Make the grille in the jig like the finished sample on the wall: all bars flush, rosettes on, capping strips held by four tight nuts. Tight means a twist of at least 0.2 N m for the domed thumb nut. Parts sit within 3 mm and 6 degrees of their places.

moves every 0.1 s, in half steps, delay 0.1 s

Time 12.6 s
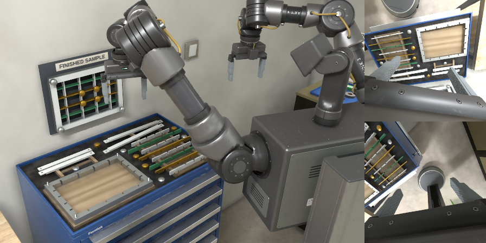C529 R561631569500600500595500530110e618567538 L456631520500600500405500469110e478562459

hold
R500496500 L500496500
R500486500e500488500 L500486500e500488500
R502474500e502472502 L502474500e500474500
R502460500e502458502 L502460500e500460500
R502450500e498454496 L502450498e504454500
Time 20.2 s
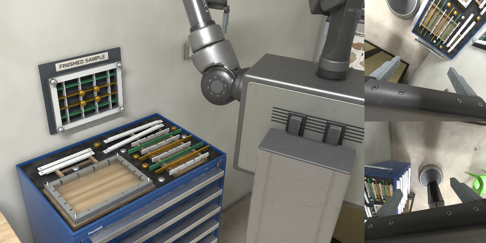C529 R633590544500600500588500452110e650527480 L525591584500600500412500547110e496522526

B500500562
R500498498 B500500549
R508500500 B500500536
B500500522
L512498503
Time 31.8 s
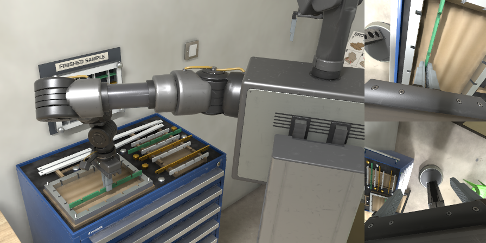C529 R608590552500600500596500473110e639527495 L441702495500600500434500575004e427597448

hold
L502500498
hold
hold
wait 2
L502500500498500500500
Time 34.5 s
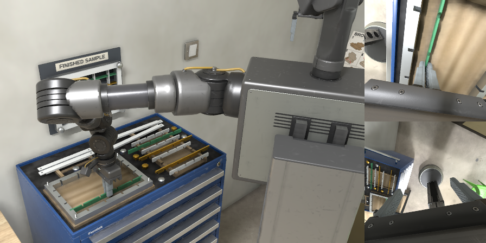C529 R608590552500600500596500473110e639527495 L441708495500600500434500575004e427599451

hold
L502500500
hold
hold
L500492502
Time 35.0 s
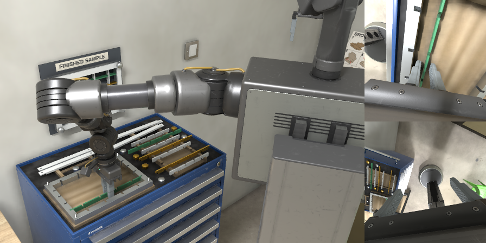C529 R608590552500600500596500473110e639527495 L442708495500600500434500575020e427599451

L502480504
L505468512
L511462524
L518460543
L526462559
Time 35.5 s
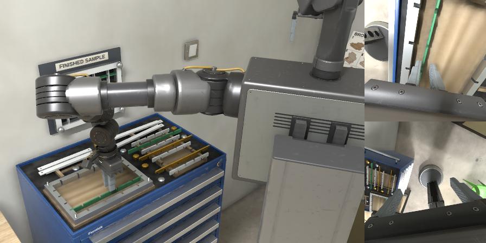C529 R608590552500600500596500473110e639527495 L443702499500600500434500575020e426597451

L533468575e493506572
L538480590e492516588
L542490600
L542498602
L544500602
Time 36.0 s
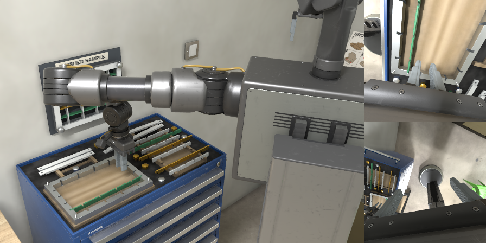C529 R608590552500600500596500473110e639526495 L451696519500600500434500575020e425598470

L544500600
L544500600
L544500600
L544500600
L544498600
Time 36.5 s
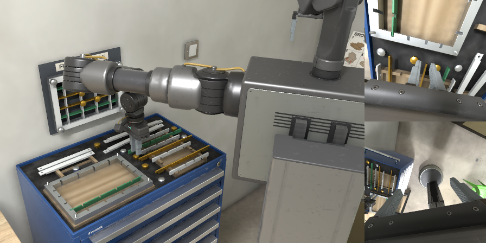C529 R608590552500600500596500473110e639526495 L462696544500600499434501575020e430601497

L544500602
L542500600
L540504596e551506582
L538508590e553502576
L533512577e551502568
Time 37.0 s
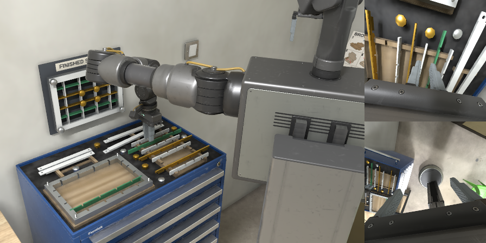C529 R608590552500600500596500473110e639527495 L472697569500600499434501575020e441603520

L525514561502500500500
L518514543
L513514527
L505510514
hold
